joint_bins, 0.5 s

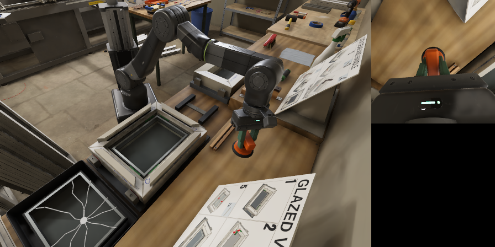R joints -30 49 40 -8 83 43, 699 265 992, 19 -5 -98, -21 -98 1, 26. Torso joints 344. Base. Camera 956 -68 1458, -63 28 -72, 38 93 4

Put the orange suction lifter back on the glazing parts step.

127 156 100 125 131 146 0 128 128 128 128
